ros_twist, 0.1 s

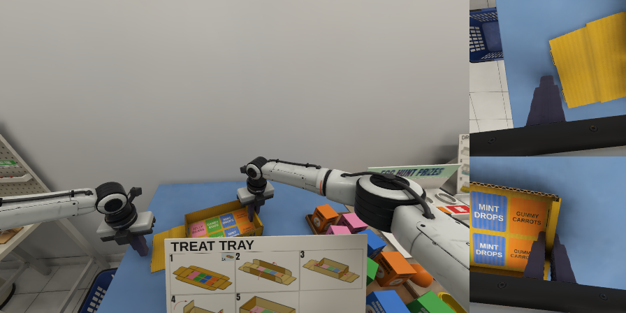R 568 -74 815, 2 1 -100, 34 -94 0, 9. L 429 308 825, 0 0 -100, 19 -98 0, 0. Base. Camera 156 0 1378, 84 0 -54, 0 -100 0

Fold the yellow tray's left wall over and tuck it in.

right_twist: {linear: {x: 0.000, y: 0.000, z: 0.000}, angular: {x: 0.00, y: 0.00, z: 0.00}}
right_gripper: {position: 0.007}
left_twist: {linear: {x: -0.003, y: -0.010, z: -0.058}, angular: {x: 0.00, y: 0.06, z: 0.08}}
left_gripper: {position: 0.000}
cmd_vel: {linear: {x: 0.000, y: 0.000}, angular: {z: 0.00}}
